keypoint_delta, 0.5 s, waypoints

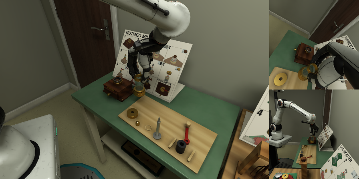R 16 351 544, 1 100 1, -56 0 83, 34, tips 21 40 176, 33 96 178, 9 94 177, -14 61 80, -31 60 72. Base. Camera 513, -1 61 79, 100 2 0

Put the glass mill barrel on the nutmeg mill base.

R413459579501500523495500474t503527491i498485496m500487495r500500500l501500500 B500500500
